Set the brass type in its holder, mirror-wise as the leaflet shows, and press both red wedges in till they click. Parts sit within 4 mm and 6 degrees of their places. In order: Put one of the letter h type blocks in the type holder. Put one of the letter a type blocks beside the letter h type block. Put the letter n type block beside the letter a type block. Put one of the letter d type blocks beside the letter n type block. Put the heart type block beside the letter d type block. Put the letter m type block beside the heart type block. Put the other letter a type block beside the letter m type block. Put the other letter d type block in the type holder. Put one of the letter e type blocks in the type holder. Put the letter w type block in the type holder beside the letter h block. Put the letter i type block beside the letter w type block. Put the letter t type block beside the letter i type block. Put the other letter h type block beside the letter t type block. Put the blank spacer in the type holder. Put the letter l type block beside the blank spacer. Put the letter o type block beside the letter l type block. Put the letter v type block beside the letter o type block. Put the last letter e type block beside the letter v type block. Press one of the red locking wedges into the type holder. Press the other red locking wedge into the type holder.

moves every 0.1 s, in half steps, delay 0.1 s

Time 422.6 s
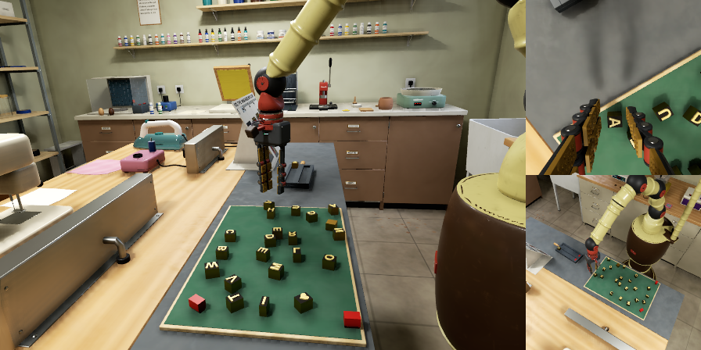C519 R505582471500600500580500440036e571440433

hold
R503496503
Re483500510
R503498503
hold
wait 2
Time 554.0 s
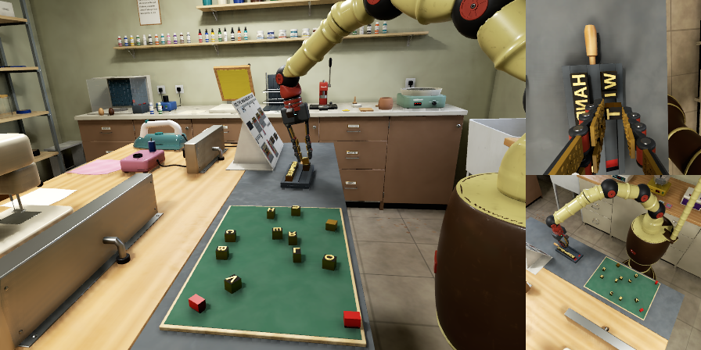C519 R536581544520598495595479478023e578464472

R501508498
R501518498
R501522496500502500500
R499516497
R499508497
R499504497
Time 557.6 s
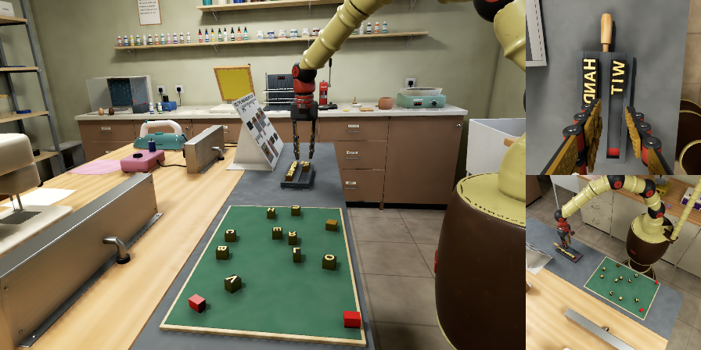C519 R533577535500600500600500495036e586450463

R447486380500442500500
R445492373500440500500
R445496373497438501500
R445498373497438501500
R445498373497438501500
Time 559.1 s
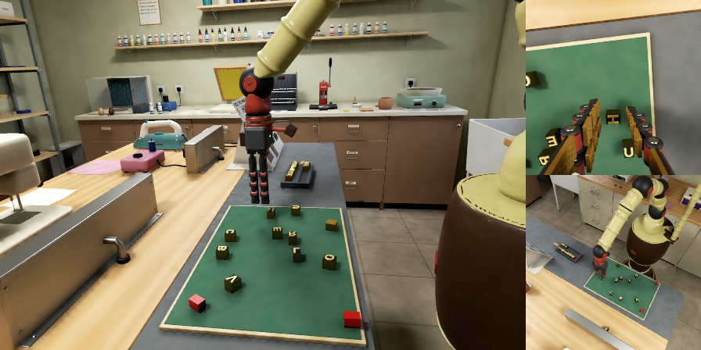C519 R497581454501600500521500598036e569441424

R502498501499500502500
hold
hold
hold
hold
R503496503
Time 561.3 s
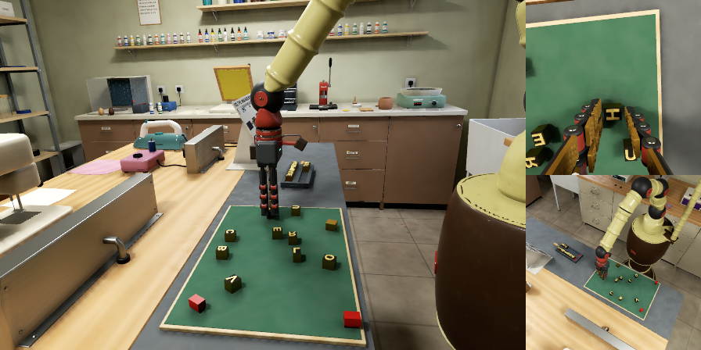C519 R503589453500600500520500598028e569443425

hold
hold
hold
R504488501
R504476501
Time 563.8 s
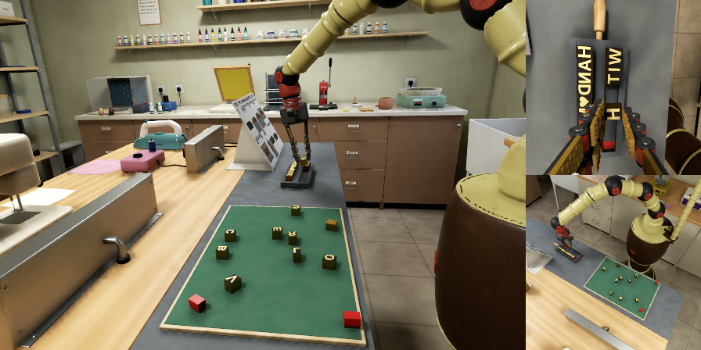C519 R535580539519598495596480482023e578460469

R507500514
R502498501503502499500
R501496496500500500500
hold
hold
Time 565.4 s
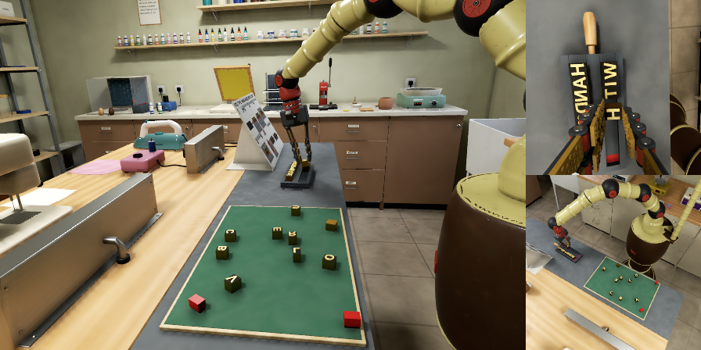C519 R535584541520598495595479478023e577464471

R501510498502500501500
R500504496
R499500497501500503500
R496500499502500505500
R501502498504500512500
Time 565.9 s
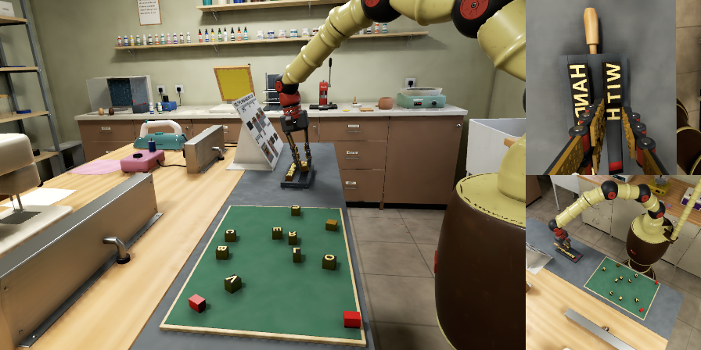C519 R535587541520598495595480478023e577465471

R505502498506500522500
R507504499506500528500
R509504499505500526500
R506502502502500516500
R505498504
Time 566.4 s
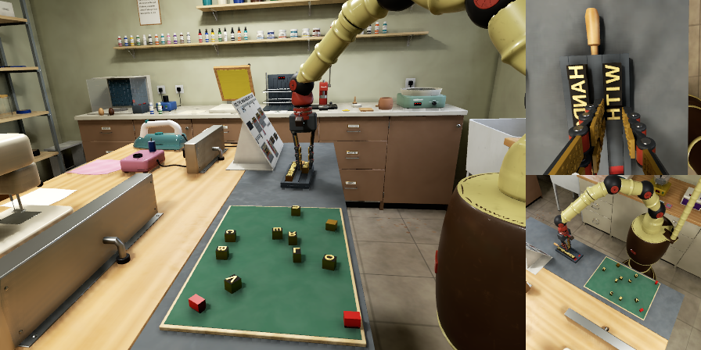C519 R537589541501600500597499478023e585458470

hold
hold
R502498501502500501514
R502498501502500501508
hold
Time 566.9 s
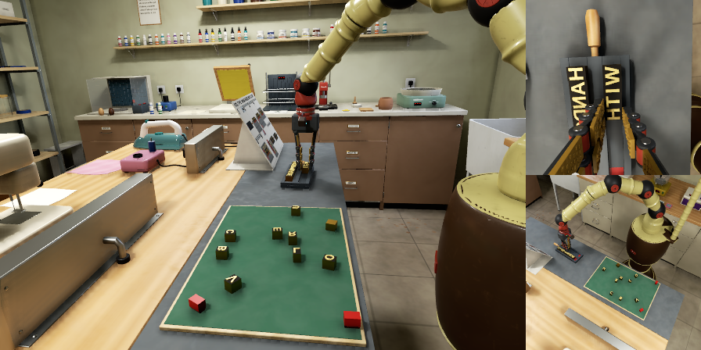C519 R537589541500600499597500478023e585458470

hold
hold
hold
hold
hold
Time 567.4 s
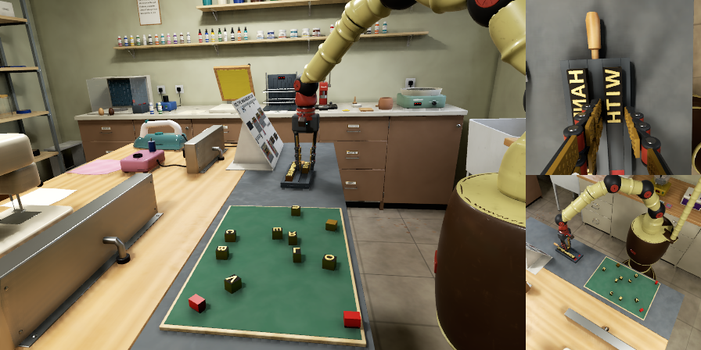C519 R537589542500600500597500478032e585458470

hold
hold
hold
R501488496
R501478496
R501466498
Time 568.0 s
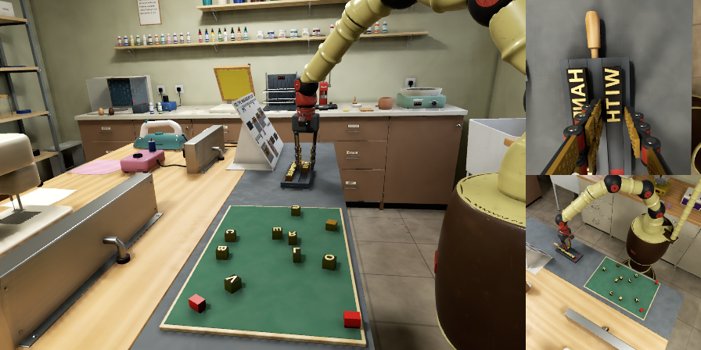C519 R537589542500600500597500478032e585458470

R500460494500500500504
R500458483500496500500
R500460468500492500500
R498466441500484500500
R497472415501474498500
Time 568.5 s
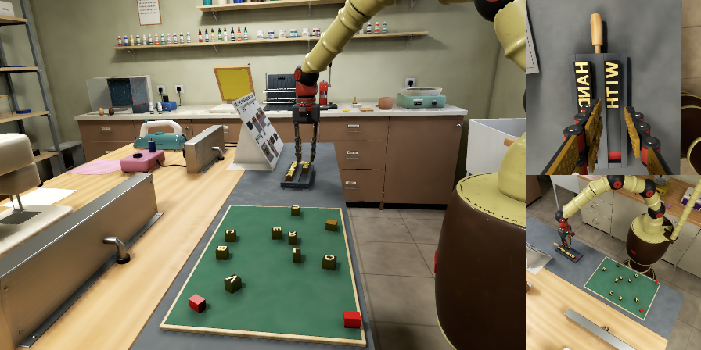C519 R537580539499600500598501480032e587452465

R496480391501466498500
R495486377500462500500
R498494370498460499500
R497496372498458499500
R495498373498458499500
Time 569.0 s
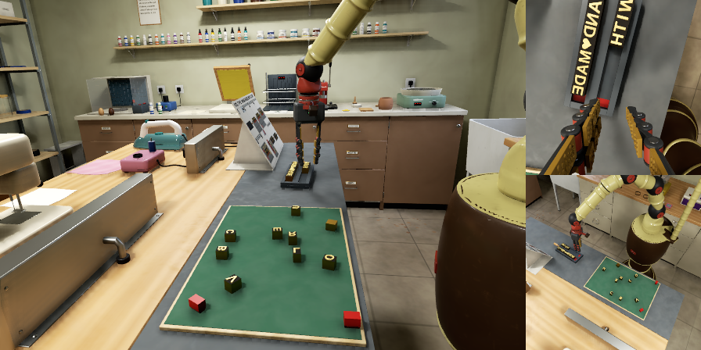C519 R535576512500600501600500510036e589439449

R495498373498456499500
R495496371498454499500
R497496372497454501500
R497500372497452501500
R497504372498450499500
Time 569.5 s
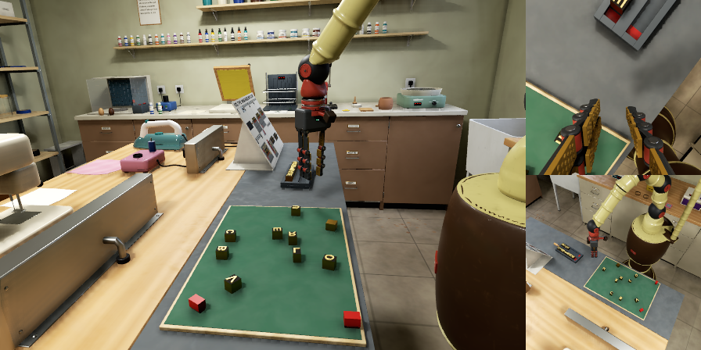C519 R534576479500600501588499548036e592431431

R495510373498448499500
R494514375496448500500
R496516386496452500500
R498514402497458501500
R500514431497470501500
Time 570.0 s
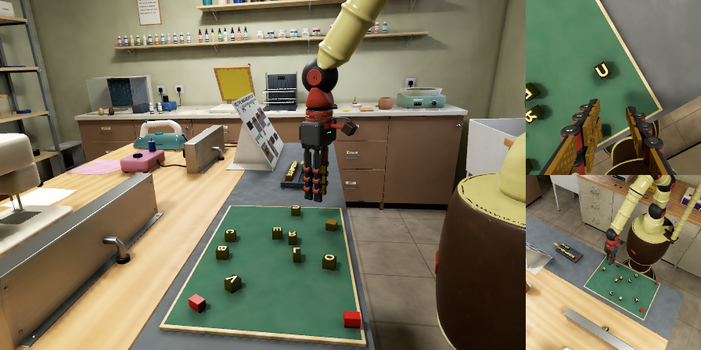C519 R532579444500600501555499583036e592428415

R500512457497480501500
R499506480
hold
R502496501498500499500
hold
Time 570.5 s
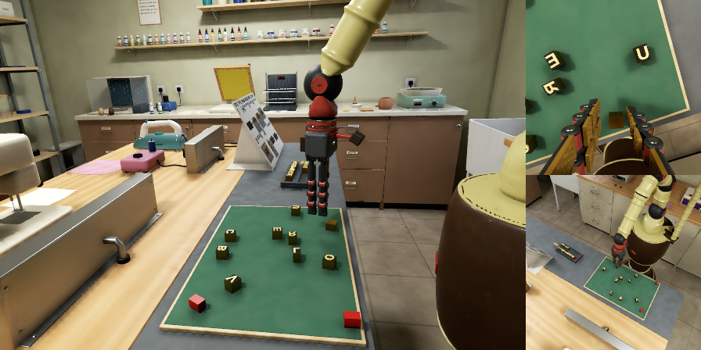C519 R532582436500600500544500590036e591428413

hold
hold
hold
R503498503
R505498504
hold
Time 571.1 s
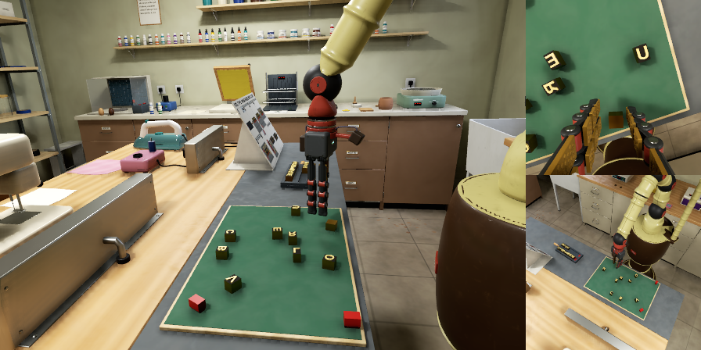C519 R532582436500600500544500590036e591428413

hold
hold
R515502495
R527508491e500496500
R534514490e499500502
R527518491e494504504
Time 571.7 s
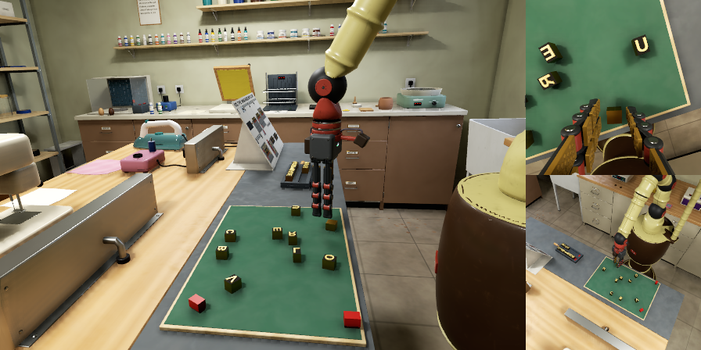C519 R535583435500600500544500590036e592428413

R519528495e484514507
R507530499500500500482e477518510
R504524500500500500500e479516509
R502512501e487510506
Re494506504
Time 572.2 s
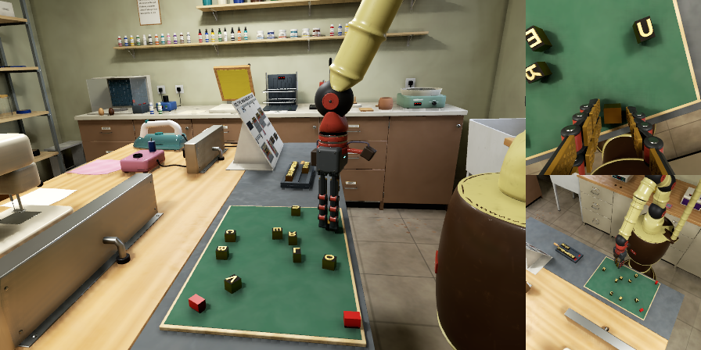C519 R538590434500600500544500590035e588431415

R504498500
hold
hold
hold
hold
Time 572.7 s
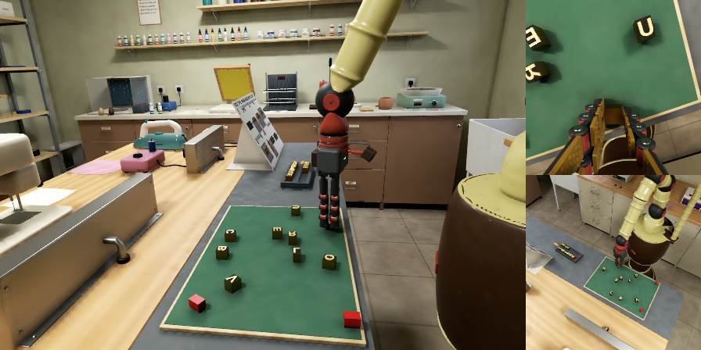C519 R538590434500600500544500590024e588431415

R502488501
R502476501
R502460501
R503452503
R503450514500506500500
R502456533500516500500
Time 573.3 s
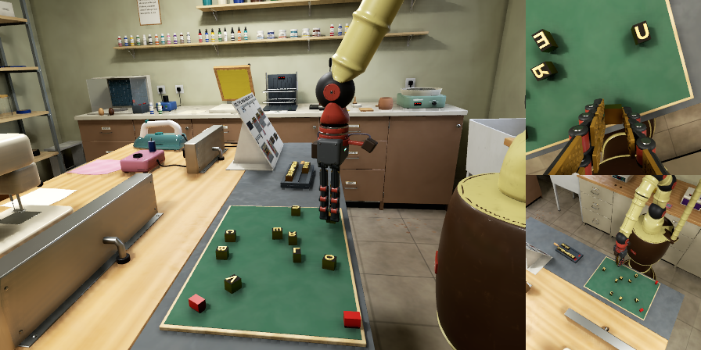C519 R538583434500600500545500590024e595426412

R498466564500530500500
R495474595501540498500
R498482620501550498500
R496488634503556497500
R498492641506558496500
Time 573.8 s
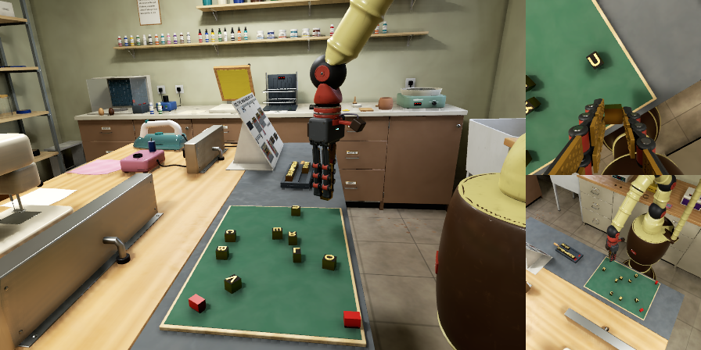C519 R537576452500600499568500574024e595426419

R497494641507558494500
R497496643507556494500
R498498641506552491500
R496500640506550491500
R496502640506550490500
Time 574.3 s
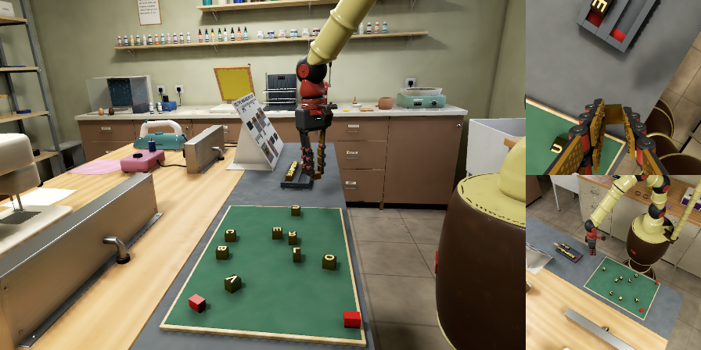C519 R536576492507600500596493528024e588436442

R496508640504548489500
R495512638503546486500
R495516625503542488500
R496516608503534488500
R498514575501524492500
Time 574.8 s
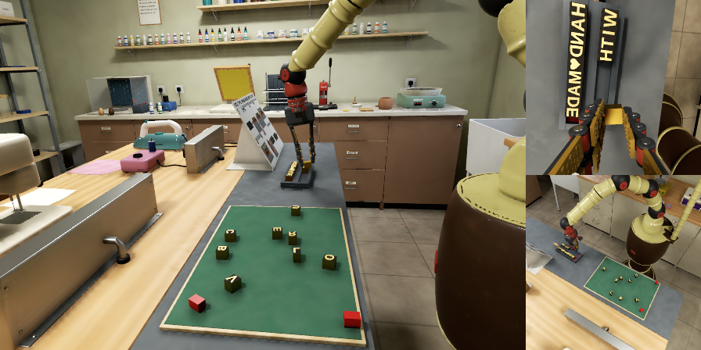C519 R535579525516599497598484490024e581450460

R497510544502514494500
R500504517
R501498503503502499500
hold
hold
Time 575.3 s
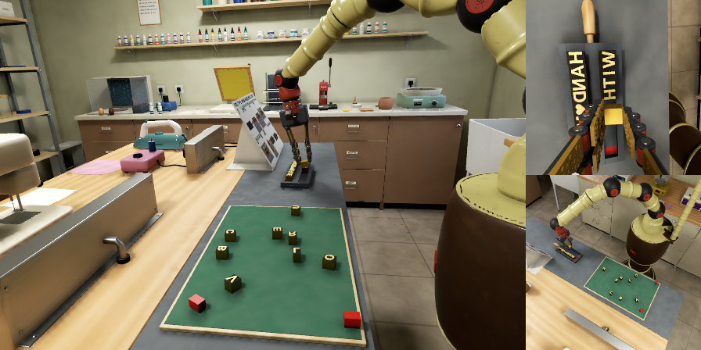C519 R535582536520598495595479478024e578460468

R501498498
hold
R500496496
R499496493
hold
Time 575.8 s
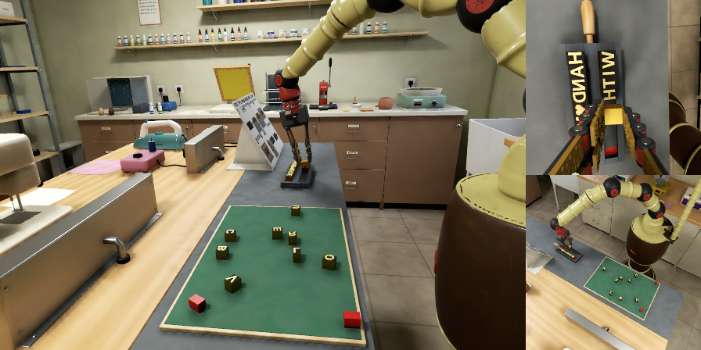C519 R534582536520598495595479478024e577460468

hold
hold
R502508501
R502518501
R503522499
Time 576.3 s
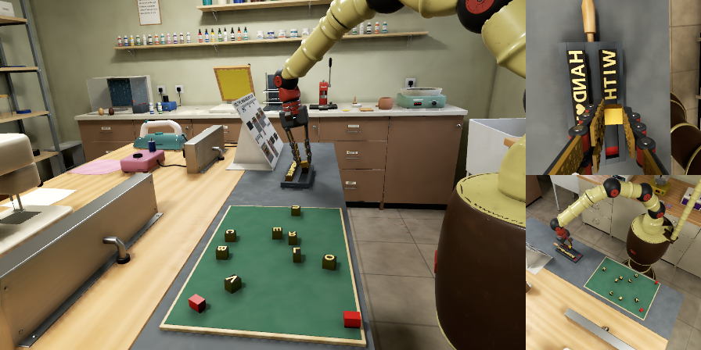C519 R534583536520598495595479478024e577460468

R501516498
R501508496
R500504496
R497502497501500503500
R496502499501500507500
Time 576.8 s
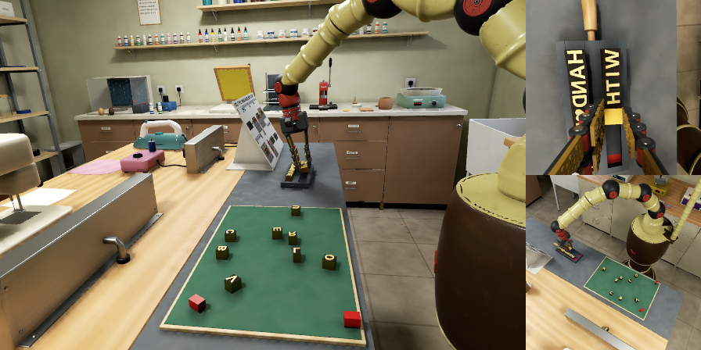C519 R534588536520598495595480478024e576463469

R503502499503500514500
R505502498506500522500
R507504499507500526500
R507502499505502526500
R506500502502502516500
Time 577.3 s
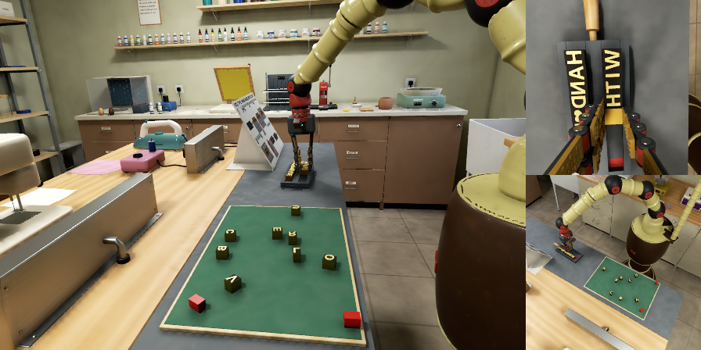C519 R535590536502600499597498477023e584457468

R505498504
hold
hold
hold
R503496499502500501514
